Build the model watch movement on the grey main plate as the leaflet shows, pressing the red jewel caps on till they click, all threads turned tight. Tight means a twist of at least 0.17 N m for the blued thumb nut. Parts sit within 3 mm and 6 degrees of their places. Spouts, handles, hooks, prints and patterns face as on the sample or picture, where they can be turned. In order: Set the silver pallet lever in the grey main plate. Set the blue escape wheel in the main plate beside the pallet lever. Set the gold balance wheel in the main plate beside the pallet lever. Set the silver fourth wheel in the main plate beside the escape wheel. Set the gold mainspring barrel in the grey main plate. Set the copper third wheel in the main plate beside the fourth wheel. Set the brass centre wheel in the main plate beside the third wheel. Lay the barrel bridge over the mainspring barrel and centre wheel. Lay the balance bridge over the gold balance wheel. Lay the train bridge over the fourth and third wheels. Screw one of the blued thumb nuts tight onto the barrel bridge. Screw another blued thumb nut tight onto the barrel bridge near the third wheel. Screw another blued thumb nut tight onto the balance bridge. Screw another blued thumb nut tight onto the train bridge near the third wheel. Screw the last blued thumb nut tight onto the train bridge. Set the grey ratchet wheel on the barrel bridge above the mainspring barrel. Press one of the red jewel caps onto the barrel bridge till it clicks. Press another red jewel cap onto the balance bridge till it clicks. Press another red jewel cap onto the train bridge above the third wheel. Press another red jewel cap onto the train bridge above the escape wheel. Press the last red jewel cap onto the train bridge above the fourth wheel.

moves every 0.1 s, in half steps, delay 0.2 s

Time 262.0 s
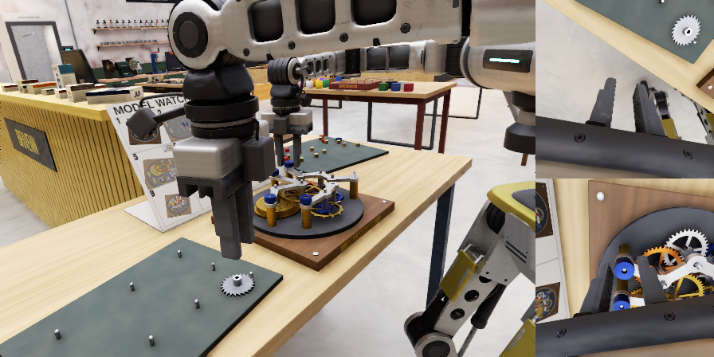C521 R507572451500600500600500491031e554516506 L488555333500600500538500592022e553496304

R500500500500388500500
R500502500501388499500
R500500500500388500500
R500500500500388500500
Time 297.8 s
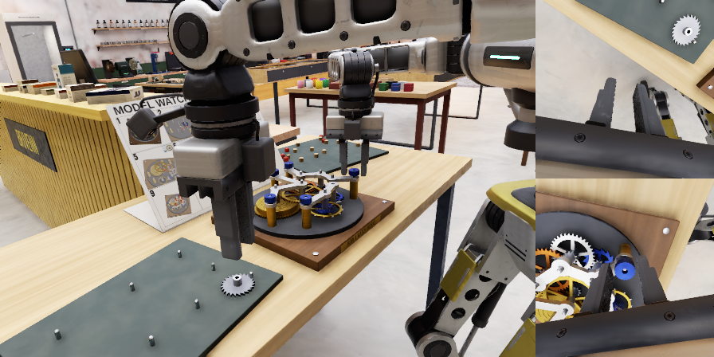C521 R541572429500600500599500487030e550518501 L488555333500600500538500592022e553496304

R500500500500388500500
R500500500500388500500e500494500
R500500500500388500500
R500500500500390500500
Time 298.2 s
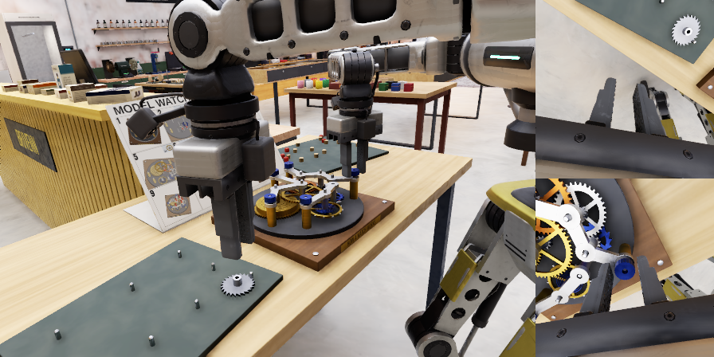C521 R541572429500600500577500564030e550518501 L488555333500600500538500592022e553495304

R500500500500390500500
R500500500500388500500
R500500500500388500500e500494500
R500500500500388500500
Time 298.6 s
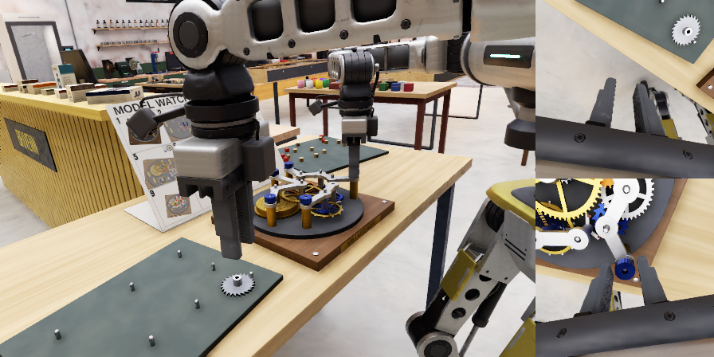C521 R541572429500600500505500600030e550517501 L488555333500600500538500592022e553495304

R500500500500390500500
R500500500500390500500
R500500500500388500500
R500500500500412500500
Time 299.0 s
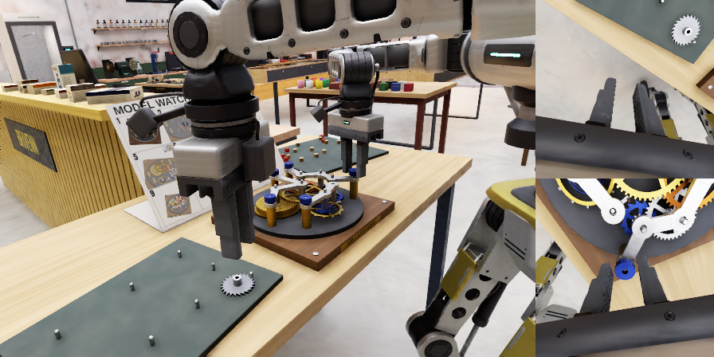C521 R541572429500600500429500571030e550517501 L488555333500600500538500592022e553495304

R500500500500458500500
hold
hold
R500500500500500500470
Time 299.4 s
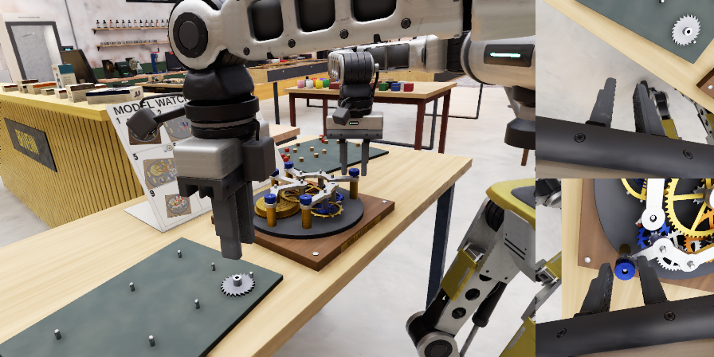C521 R541572429500600500404500528030e550517501 L488555333500600500538500592022e553495304

hold
hold
hold
R500500500500526500500
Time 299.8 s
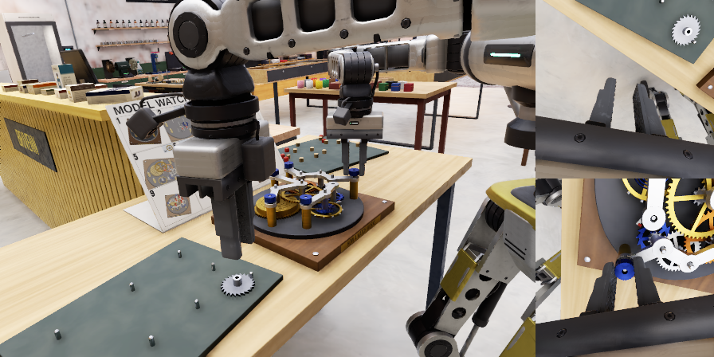C521 R541572429500600500404500528022e550517501 L488555333500600500538500592022e553495304

R500500500500570500500e498494496
R500500500500600500500
R500500500500608500500
R500500500500610500500
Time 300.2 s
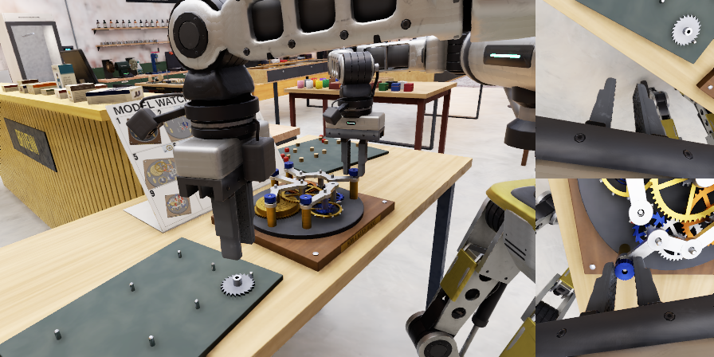C521 R541572429500600500425500566022e550516501 L488555333500600500538500592022e553496304

R500500500500612500500
R500500500500612500500
R501500499500612500500e499496499
R501500499500612500500
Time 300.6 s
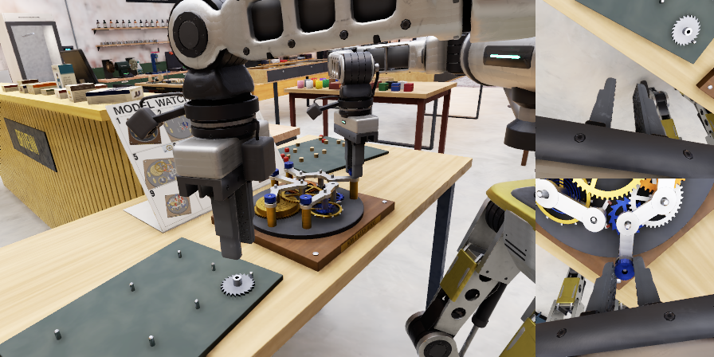C521 R541572429500600500498500600022e550518501 L488555333500600500538500592022e553495304

R501500499500610500500
R501500499500610500500
R501500499500612500500
R501500499499612499500
